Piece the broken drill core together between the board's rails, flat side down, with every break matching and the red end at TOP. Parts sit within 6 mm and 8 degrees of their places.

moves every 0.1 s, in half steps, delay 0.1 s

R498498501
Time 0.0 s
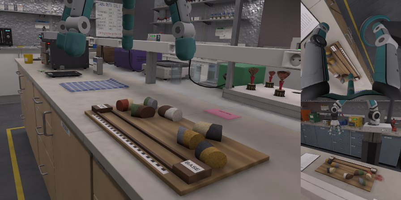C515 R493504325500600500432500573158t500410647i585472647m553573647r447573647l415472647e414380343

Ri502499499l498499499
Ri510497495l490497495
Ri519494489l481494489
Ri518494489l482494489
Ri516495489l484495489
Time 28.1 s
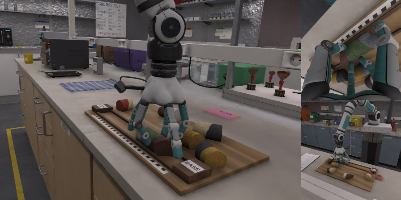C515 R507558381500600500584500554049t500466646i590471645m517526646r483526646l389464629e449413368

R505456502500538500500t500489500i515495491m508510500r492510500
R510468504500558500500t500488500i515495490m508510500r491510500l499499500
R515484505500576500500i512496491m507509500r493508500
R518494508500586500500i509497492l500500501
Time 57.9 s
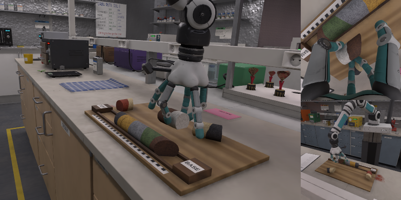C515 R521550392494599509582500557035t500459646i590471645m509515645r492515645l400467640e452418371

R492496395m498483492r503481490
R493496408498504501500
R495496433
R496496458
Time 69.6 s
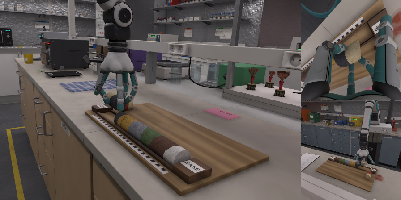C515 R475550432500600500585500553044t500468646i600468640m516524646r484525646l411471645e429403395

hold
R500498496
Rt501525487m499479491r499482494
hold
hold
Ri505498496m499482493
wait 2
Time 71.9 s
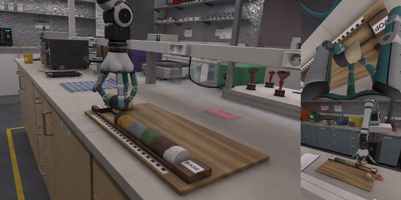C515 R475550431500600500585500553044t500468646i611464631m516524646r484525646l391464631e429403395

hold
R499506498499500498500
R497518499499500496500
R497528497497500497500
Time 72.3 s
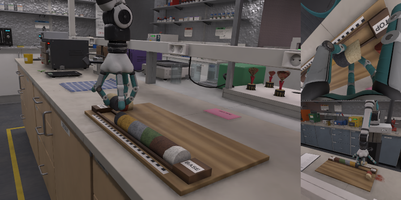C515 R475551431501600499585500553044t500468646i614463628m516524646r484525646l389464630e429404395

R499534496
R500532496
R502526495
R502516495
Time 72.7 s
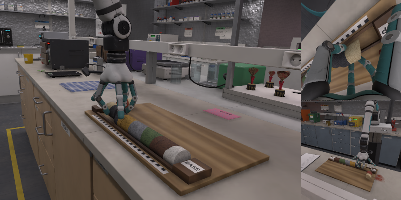C515 R474558431502600498585500553044t500468646i614463628m516524646r484525646l389464630e432408398

R500510496
R500504496
R500502496
R500500496
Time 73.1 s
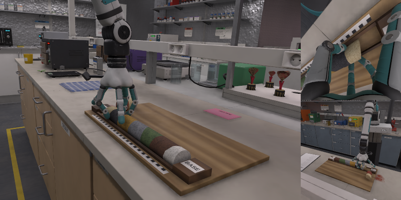C515 R475561430502600498585500553044t500468646i614463628m516524646r484525646l389464630e433411399

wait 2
R501500497t500513494i502500498m498492497r502492497
Rt500499500i500500499m500499500r500499500
R499498496i499500500m501500500r499500500
R499496496m501500500r499501500
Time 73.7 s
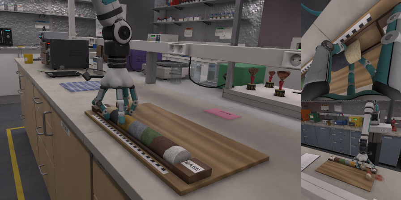C515 R475562430502600498585500553046t500466647i613463628m515525646r484525646l389464630e434411399

R499486496t500500499i502499498m501501500
R500474500m501501500r498501500
R500458506502490499500t500496500m504504500r496504500
R502450514500476500500t500492500i502500498m507508500r493507500
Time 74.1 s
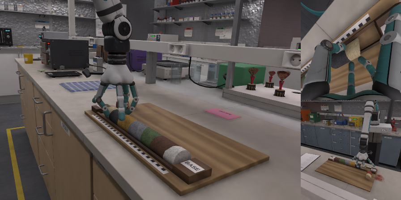C515 R475559430502600498585500553048t500466646i612463630m516526646r483526646l389464630e433409398

R504456531500452500500t500489500m509510500r492509500l498499499
R505470550501430502500t500488500i500501500m509510500r492510500
R506486562501412502500t500489500i501500499m508510500r492510500
R506494569501404502500t500494500i502499498
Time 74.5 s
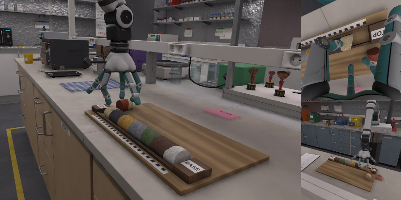C515 R476550439502600499556500583075t500453646i611464631m526536646r474536646l387463629e429405398

R506498569501400502500
R506498569501400502500
R506498564500406500500i501500499
R505498556500416500500
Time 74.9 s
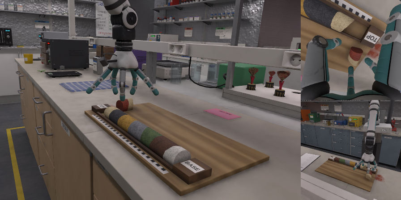C515 R477550455500600500485500599086t500449646i613463629m530541646r470542646l387463629e428411405

R505498539500438500500
R503498523500462500500
R499498509500482500500i502499498
hold
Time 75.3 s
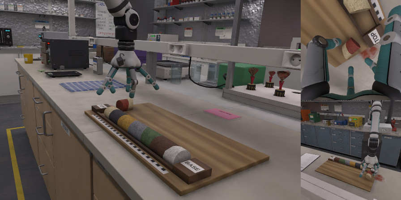C515 R478550463500600499447501585086t500449646i611464631m530542646r470542646l387463629e428416409

hold
Ri501500499
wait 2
R500508496503500501500t500503500m499497500r502498500
R502518495t500504500m498496500r502496500
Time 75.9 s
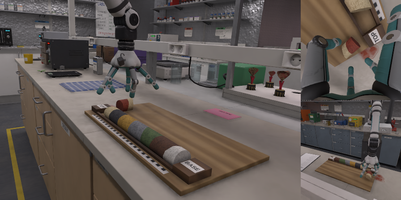C515 R478550463500600499447501585086t500449646i613464629m530542646r470542646l387463629e428416409

R501530493t500504500
R500536494t500504500m497497500r502496500
R499536496t500504500m497497500r503497500
R499530498t500504500m497497500r503497500
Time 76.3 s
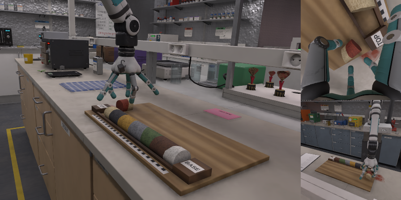C515 R478555462500600500447500585079t500453646i613463629m528538646r472539646l387463629e430420410

R501518497t500504500m498496500r503497500
R500510496t500504500m498496500r502497500
R500504496t500504500m498497500r502497500
R499500498t500504500m497497500r502497500
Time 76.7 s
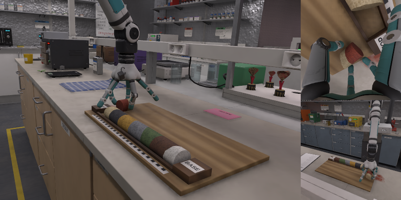C515 R478561462500600500447500585069t500458646i613463629m525534646r475535646l387463629e431423411

R499498498t500504500m497497500r502497500
Rt500504500m498497500r502497500
Rt500504500m498497500r502497500
Rt500504500m498497500r502497500
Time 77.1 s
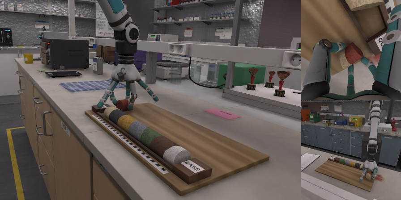C515 R478561462500600500447500585060t500463646i613463629m522531646r477532646l387463629e431423411

Rt500504500m498497500r502497500
Rt500504500m498497500r502496500
Rt500499500m498497500r499500500
Rm498497500r499501500
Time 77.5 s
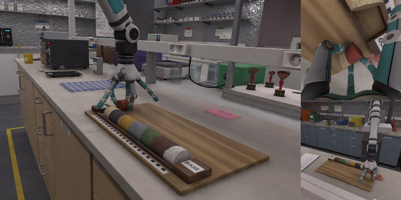C515 R478561462500600500447500585053t500467647i613463629m520528646r479530647l387463629e431423411

Rm498497501
Rm498497500
Rm497496500
Rt500504499i499500501m498497499r502497499
Rt500514495i496501504m493491495r507490496l503501503
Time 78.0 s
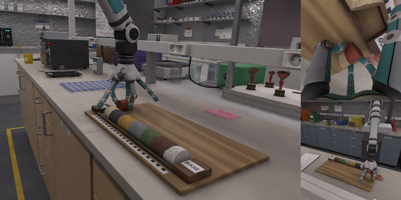C515 R478561462500600500447500585053t500465646i613463629m517524647r478531647l387463629e431423411

Rt500522490i494502505m490485491r512484493l506502505
R499496498t500523489i494502506m489483490r511484493l506502505
R499486498t500523489i494502505m490481490l506502505
R499474498501502502500i494502505m491480490r506487494l506502505
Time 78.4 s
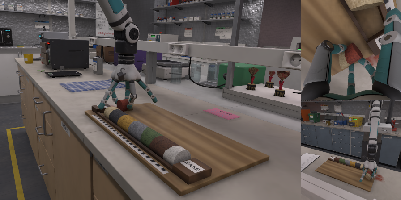C515 R478561462500600500447500585044t500468646i607465634m514524646r484526644l393465633e431423411

R498458494501508502500i494502505m493480490r505487495l506502505
R496448491500516500500i494502504r504487495l506502504
R491452484499534498500m494480490l506502504
R485466478500554500500m494479490l506502504
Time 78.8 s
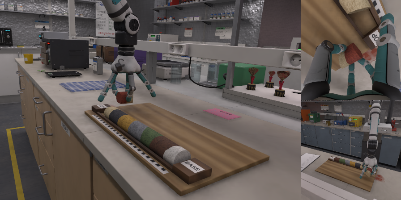C515 R478554461499600501452499588044t500468646i601467639m514524646r484525644l398467638e429418409

R480482471500572500500i496501502r504486495l507502504
R478492466500582500500i495502503m495479490l507502504
R477496464500586500500i494502503r503486495
R477496464500588500500i495502503m495478490l505502502
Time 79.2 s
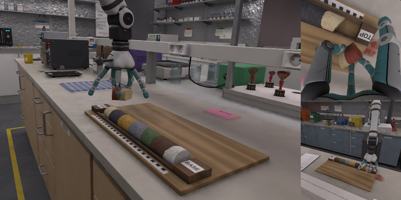C515 R473550455500600501508499600044t500468646i596469642m514523646r484525645l407469643e427411406

R478496466500588500500
R478498466498588501500i496501502m496478490r502486494
R478498468498582501500
R479498470500572500500
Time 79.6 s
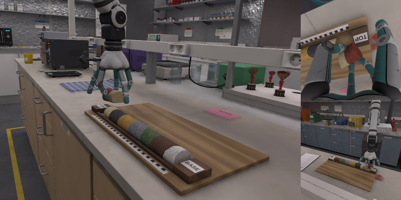C515 R468550448500600500567500574043t500468646i591471645m515523646r485525645l411471645e425407404

R487496477500552500500m496478490r501486495
R491496484501532502500
R497496493501516502500
R499496496500506500500m497478490r500486495
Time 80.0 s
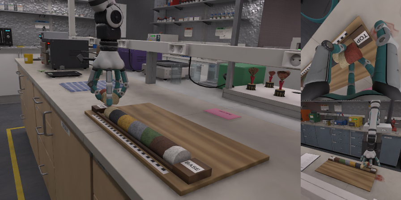C515 R466550444500600500588500547043t500467646i590471645m515523646r485525644l411471645e424404402

hold
Rr499487496
hold
hold
Rm498478490r498487496
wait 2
Rm499482493r497487496l489496494
Rl487496493
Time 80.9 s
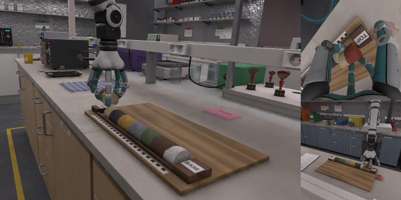C515 R466550444500600500589500546044t500467646i590471645m515523646r484525645l411471645e424404402

Rl488496493
Rl490497493
Rl492498494
Rl492498494
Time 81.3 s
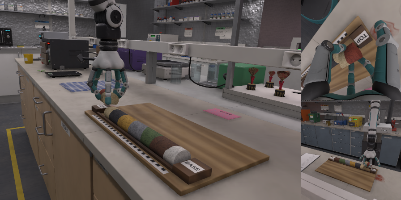C515 R466550444500600500589500546044t500467646i590471645m515523646r484525645l398467638e424404402

Rr498487496l493498494
hold
hold
R500506496497496499500
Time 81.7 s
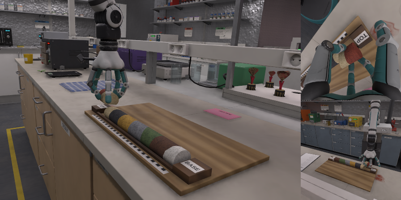C515 R466550444500600500589500546044t500467646i590471645m515523646r484525645l390464631e424404402

R502516495496490495500
R504522494497492497500
R504522494
R504518494
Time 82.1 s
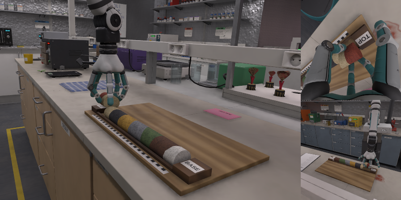C515 R466553444502600497587500550044t500467646i590471645m515523646r484525645l388464630e425406403

R500514496
R499514496
R499516496
R500516496
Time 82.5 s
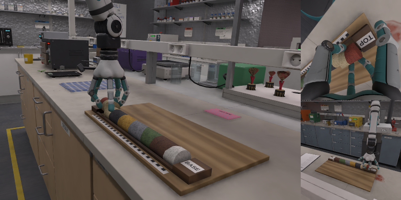C515 R467557443502600497587500550044t500467646i590471645m515523646r484525645l388464630e427409405

R501516497
R501510497
R499506496
hold
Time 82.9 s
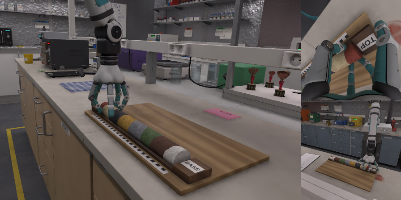C515 R467561443502600497587500550044t500467646i590471645m515523646r484525645l388464630e428412406

hold
Rt500512495m498492497r500494498
Rt500499500m500499500r500499500
Rm501500500r499500500
R501496497m501500500r499500500
R501486497t500500499m501500500r499501500
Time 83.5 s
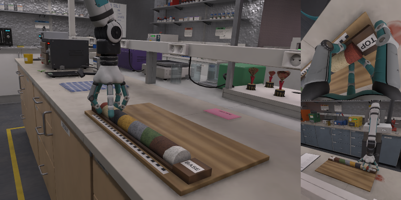C515 R467561443502600497587500550046t500465646i590471645m515524646r484526645l388464630e428412406

R499474498m502501500r499501500
R499450496t500496500i502500499m504504500r497504500
R494430491t500491501i512496493m508510500r493507501l499500500
R484422481t500488501i517494489m510512500r491510501
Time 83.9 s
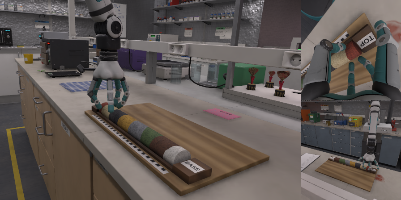C515 R466556443502600497587500550049t500465646i590471645m517525646r483527645l388464630e426408404

R468424468t500488500i518494488m510512500r490511501l499499500
R452430450503500501500t500488500i512496491m509511500r491511501
R441438440t500493500i508498494
R439444439501500504500
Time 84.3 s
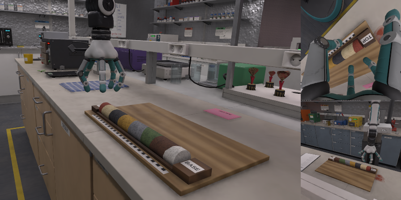C515 R460540437502600499587499550080t500450646i609465633m528539646r472539646l387463629e417394395

R443452445501500504500i503499497l499500499
R459466458
R475478471
R488490486
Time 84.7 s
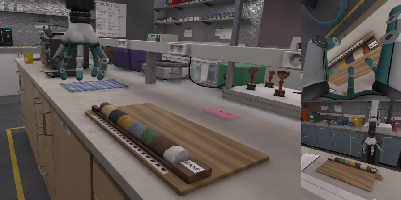C515 R448530426501600500587499550090t500447646i612464630m531543646r469543647l389464631e408383385

hold
hold
R501498497
hold
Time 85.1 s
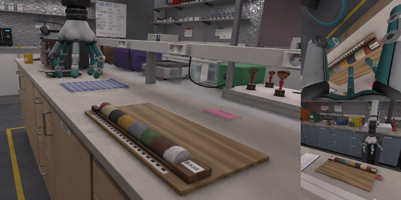C515 R447529424500600500587500550090t500447646i613463629m531543646r469543647l389464631e406382383

hold
hold
hold
hold
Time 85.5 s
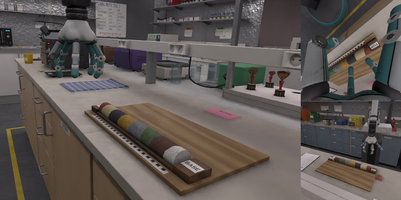C515 R447529424500600500587500550090t500447646i613463629m531543646r469543647l389464631e406382383

hold
hold
hold
hold
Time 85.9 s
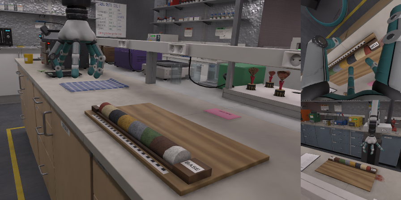C515 R447529424500600500587500550090t500447646i613463629m531543646r469543647l389464631e406382383

done
